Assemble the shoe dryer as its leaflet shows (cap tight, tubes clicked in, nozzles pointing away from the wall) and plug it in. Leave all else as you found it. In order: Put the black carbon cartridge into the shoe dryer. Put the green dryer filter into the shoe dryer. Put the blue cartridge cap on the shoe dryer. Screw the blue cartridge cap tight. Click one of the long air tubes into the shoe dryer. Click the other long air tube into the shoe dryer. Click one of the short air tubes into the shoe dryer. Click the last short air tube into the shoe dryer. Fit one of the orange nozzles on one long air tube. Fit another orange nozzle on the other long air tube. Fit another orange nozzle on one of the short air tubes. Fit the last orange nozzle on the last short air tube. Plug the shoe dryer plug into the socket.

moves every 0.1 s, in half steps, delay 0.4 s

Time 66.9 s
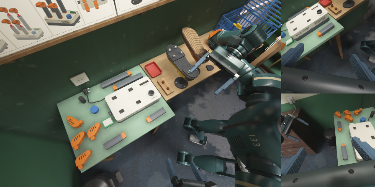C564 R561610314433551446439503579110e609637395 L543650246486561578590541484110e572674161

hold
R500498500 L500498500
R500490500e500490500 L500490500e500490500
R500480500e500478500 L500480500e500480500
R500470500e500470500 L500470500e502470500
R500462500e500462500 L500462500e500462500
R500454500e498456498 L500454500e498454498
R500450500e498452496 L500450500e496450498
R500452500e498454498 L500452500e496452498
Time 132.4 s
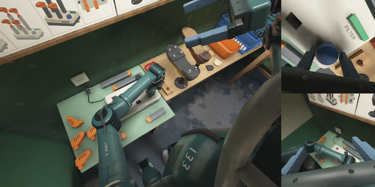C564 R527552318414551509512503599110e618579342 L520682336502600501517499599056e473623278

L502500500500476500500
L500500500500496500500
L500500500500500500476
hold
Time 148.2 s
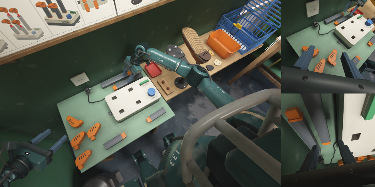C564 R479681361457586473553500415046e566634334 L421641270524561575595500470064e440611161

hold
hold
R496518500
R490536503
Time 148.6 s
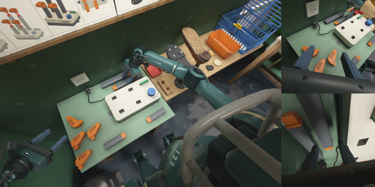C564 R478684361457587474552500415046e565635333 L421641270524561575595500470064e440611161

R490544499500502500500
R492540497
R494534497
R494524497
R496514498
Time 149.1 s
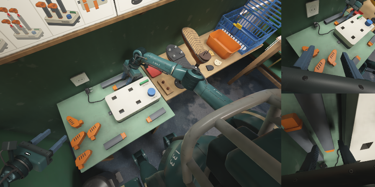C564 R477688361457586474552500415046e562636332 L421641270524561575595500470064e440611161

hold
hold
R500500500502500500474
hold
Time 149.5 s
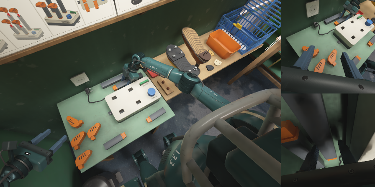C564 R476696360457586475551500414046e558638328 L421641270524561575595500470064e440611161

R500500500500500500500
hold
hold
hold
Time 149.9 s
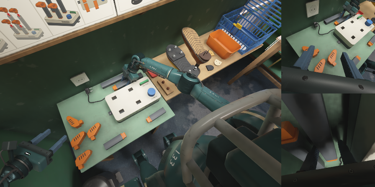C564 R475696360457587475551501414041e558638328 L421641270524561575595500470064e440611161

R500476500
R500450500
R502430502506496499500
R502422500514490496500
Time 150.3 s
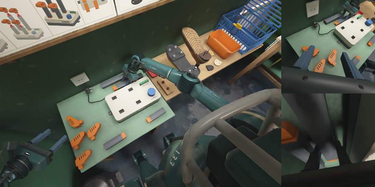C564 R476696360457587475551501414034e558638328 L421641270524561575595500470064e440611161

R500426498529480493500
R498434496547468489500
R498444496555464488500
R499452494557462485500
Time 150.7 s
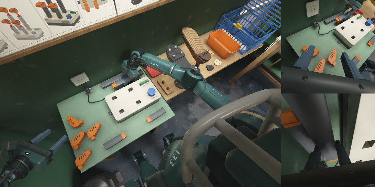C564 R476682360458588478554505416034e563633333 L421641270524561575595500470064e440611161

R503458494557462485500
R505458493557464485500
R507460491557464485500
R507460487557462485500
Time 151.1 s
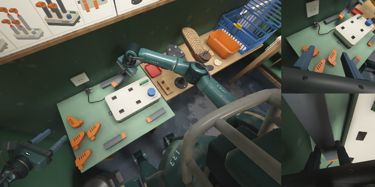C564 R475671359468595501572525435034e564626335 L421641270524561575595500470064e440611161

R510462483557460485500
R514464480555460486500
R517468476554460484500
R523472469554460484500
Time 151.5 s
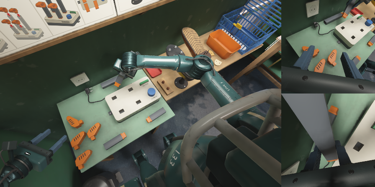C564 R477662357474590535589536473034e565618337 L421641270524561575595500470064e440611161

R528476465554458484500
R532482462552456484500
R528506467543464485500
R521530473529476489500
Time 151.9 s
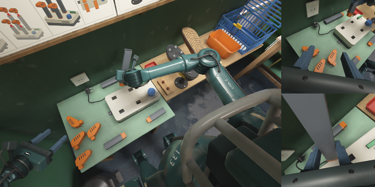C564 R480654352469572562595527516034e568610338 L421641270524561575595500470064e440611161

R511540487515488494500
R502538496
R500524498
R500508498
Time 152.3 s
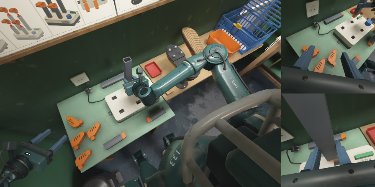C564 R487654344456551574587503550034e573605339 L421641270524561575595500470064e440611161

hold
R500500500500498500500
hold
hold
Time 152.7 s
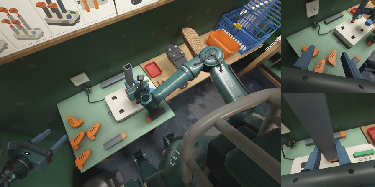C564 R487660343455549574586501551034e572608339 L421641270524561575595500470064e440611161

R500500500
R500504502
R500508502502502500500
R500510502
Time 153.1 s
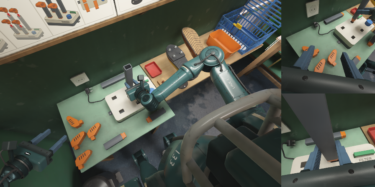C564 R487660343454549574585501552034e572608340 L421641270524561575595500470064e440611161

R500508502
R500508502
R500510502
R500512500
R500512500
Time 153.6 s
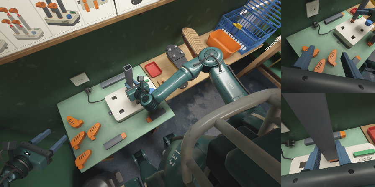C564 R487661344455549575586500551034e572609339 L421641270524561575595500470064e440611161

R500512500
R498516500
R498512500
R498510500500500500500
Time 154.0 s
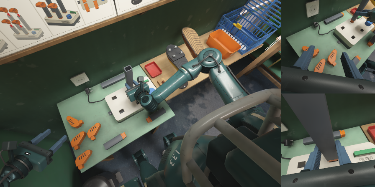C564 R487663344455549575586500551034e572611339 L421641270524561575595500470064e440611161

R498510500
R498510500
R500512500
R500516500
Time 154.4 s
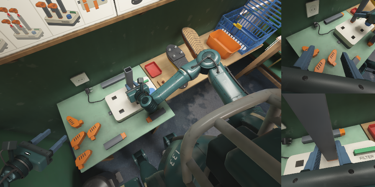C564 R487666344455549575586500551034e571613339 L421641270524561575595500470064e440611161

R498522500
R498526500
R498530500
R498534500
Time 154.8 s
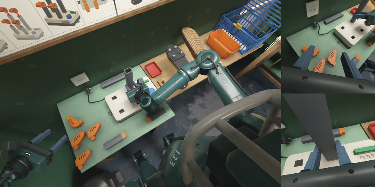C564 R487667344455548575586500551034e571613339 L421641269524561576595500470064e440611161

R498502500498500498500
hold
hold
hold
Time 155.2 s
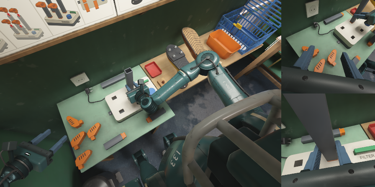C564 R487667344455547576586500551034e571614339 L421641269524561576595500470064e440611162

hold
hold
hold
R498498498
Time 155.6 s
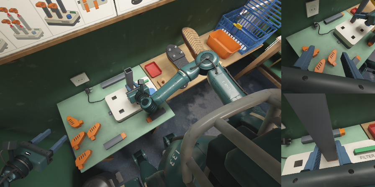C564 R487667344455547576586500551034e571614339 L421641269524561575595500470064e440611161

R498494498
R498490498
R498500500
hold
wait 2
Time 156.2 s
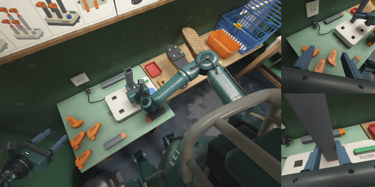C564 R487667344455548576586500551034e571614339 L421641270524561575595500470064e440611161

hold
hold
R498500500498500498518
hold
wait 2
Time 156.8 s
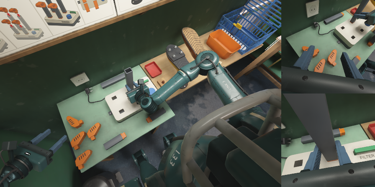C564 R487667344455548576586500551034e571614339 L421641270524561575595500470064e440611161

R503494494 L505502507500502500507
R512480483 L513510529500504502500
R523464473498500496500 L524520552500508502500
R537446474497502490500 L537530576498514504500
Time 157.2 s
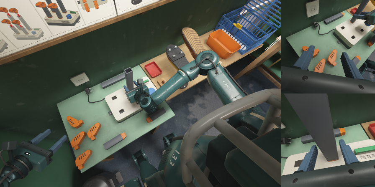C564 R487667344456548575586500551052e571614339 L421641270524561575595500470064e440611161

R552432482500504482500 L545536591498518504500
R570424498498506468500e534428502 L548538599500518504500
R584422512497508458500 L548540601501518506500
R595424523495508452500 L550540603501518506500
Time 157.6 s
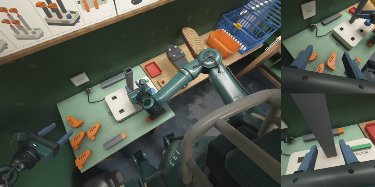C564 R491662340457550575586499551052e572611340 L425644278527561574594501465071e436611166

R604430528490508451500 L552540603500518504500
R610438530483506454500e586442494 L550540603500518504500
R616448529475502461500e605442486 L550540603500518504500
R618460529470496469500e621466484 L550540603502518504500e495522617
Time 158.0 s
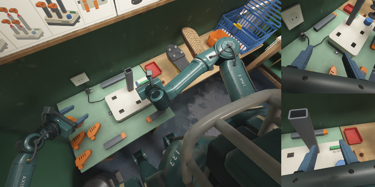C564 R507645340474560576585478547052e580598340 L435653299536562569588504452071e425614185

R618470527465490478500e635498484 L550540601502520504500e505522616
R618476527462486488500 L550540603502520504500
R616482529464480500500 L550540603502518504500
R614490529467474514500 L550538601504518504500
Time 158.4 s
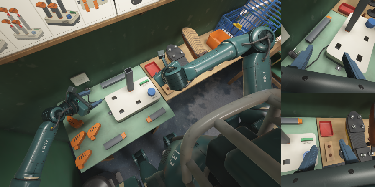C564 R534631346498577564575459552052e606584338 L448663325545563563579506438071e419621216

R612498527475470525500 L547538595504516502500
R608506528482468534500 L542542584502514502500
R604514528491466541500 L532544567502510502500
R598528527501466546500 L521542542
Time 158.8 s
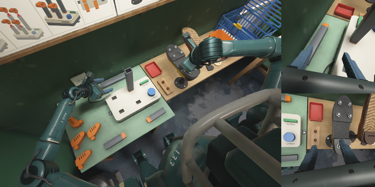C564 R556628352493590543566472570052e630589333 L458671345552563558570508429071e423626236

R589536524510468549500 L510534521
R579538521513472547500 L503518508
R565536521515478539500e529542416
R546528515513486527500e512532450
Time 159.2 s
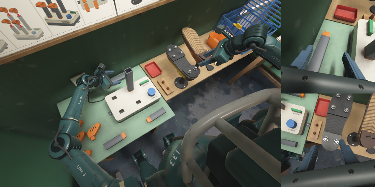C564 R582631358453584526547499588052e666612305 L467681362557562554562510422071e437635259

R529516509508492517500
R513506505503496508500
hold
hold
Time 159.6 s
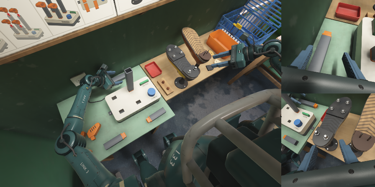C564 R597638362427564524532501595052e673622286 L467684363556562554563511423071e438636260

hold
L501512510
L502528520
R500502500 L506536521
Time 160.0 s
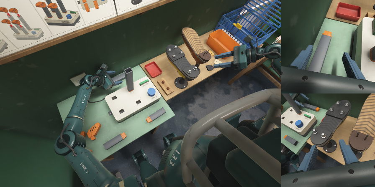C564 R598639363424561524531501595052e673622285 L467684363556562554563511423071e438636260

L510536517
L512532513
L511528509
L509526507
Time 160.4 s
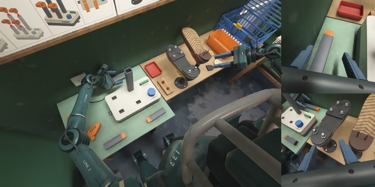C564 R598639363425561524531501595052e673622285 L467689366556562554563511423071e442638264

L509520505
L504510502
hold
hold
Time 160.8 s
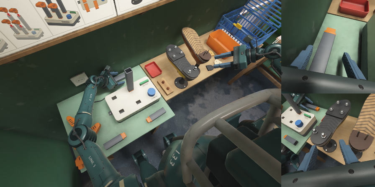C564 R598639363425561524531501595052e673622285 L470695368556562554563511423071e447641267

L500500500500500500460
L500500500500500500460
L500500500500500500460
L500500500500500500464
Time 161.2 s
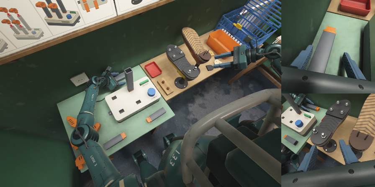C564 R598639363425561524531501595052e673622285 L470696368556562554563511423071e448642267

hold
hold
hold
hold
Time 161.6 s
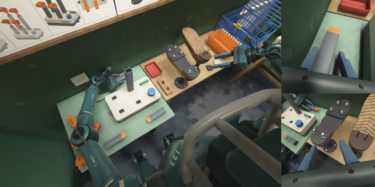C564 R598639363425561524531501595052e673622285 L470696369556562554563511423039e448642267

L503500494
L509500487500500500516
hold
hold
hold
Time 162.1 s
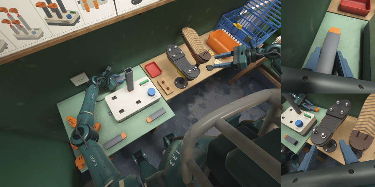C564 R598639363425561524531501595052e673622285 L470696368556562554563511423036e447642267

L502500498500502500500
L502504496494506497500
L504506496489512493500
L506506495487516493500
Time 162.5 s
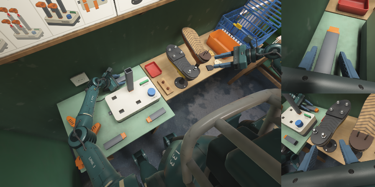C564 R598639363425561524531501595052e673622285 L471696367556562554563511423053e446642265

L505504493489514493500
L502500496493508495500
hold
hold
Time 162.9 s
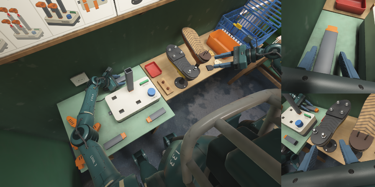C564 R598639363425561524531501595052e673622285 L472697366561563547558505419053e451642271

L500502500500500502468
hold
hold
L500500500
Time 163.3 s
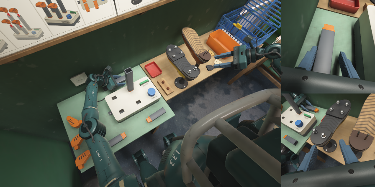C564 R598639363425561524531501595052e673622285 L472698365566563541554500416053e455641274

hold
hold
hold
hold
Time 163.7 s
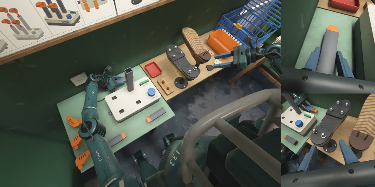C564 R598639363425561524531501595052e673622285 L472698365565564541554500416035e455641274

L500474500
L500446500500498498500
L498424498499494492500
L499412494498486482500
L501404490498470466500
L500404486498458452500e433498425
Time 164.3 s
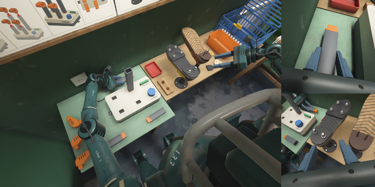C564 R598639363425561524531501595052e673622285 L472694366565563542554500416034e451639272

L498412484498454444500
L500422484495454440500
L500430482493454436500
L496434482490456435500
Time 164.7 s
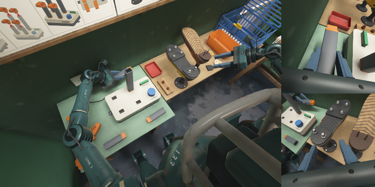C564 R598639363425561524531501595052e673622285 L472677364568555549563491423034e442636264

L494440483488460433500
L496448480486462431500
L494454481486464427500
L494460481483464425500
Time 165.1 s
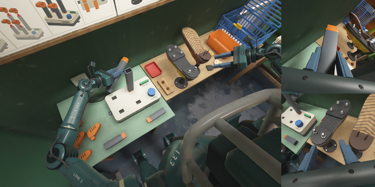C564 R598639363425561524531501595052e673622285 L472659361564528572575456450034e431638248

L492466481481466424500
L492468479481468424500
L492472479479468424500
L490478479477468422500
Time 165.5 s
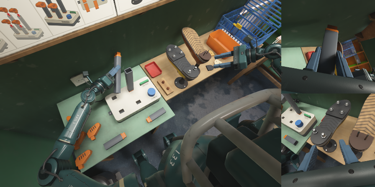C564 R598639363425561524531501595052e673622285 L470647356548506587552418477034e427641236

L489480477477468422500
L489486477477468424500
L491488477475466426500
L491494477476466428500
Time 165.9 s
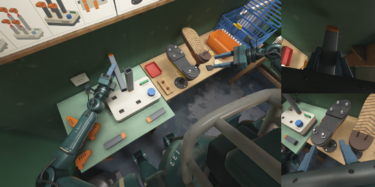C564 R598639363425561524531501595052e673622285 L468640351522499598492400501034e426642229

L491498475474464431500
L491502473472462433500
L495508472473460437500
L495516472471456443500
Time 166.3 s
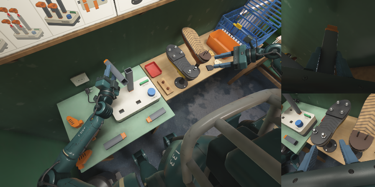C564 R598639363425561524531501595052e673622285 L466638346501510600443418509034e427644229

L495524470470454447500
L494532468470452451500
L492542467469450457500
L494550466468450463500
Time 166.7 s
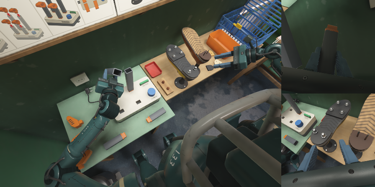C564 R598639363425561524531501595052e673622285 L465639339482537591407463497034e431648239

L497558472472456469500
L497564478479466476500
L499560488488482487500
L500548496496494496500
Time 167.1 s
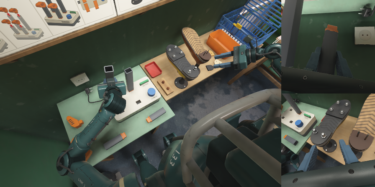C564 R598639363425561524531501595052e673622285 L464647331470565570406492466034e438651249

L498526500
L500508500
hold
hold
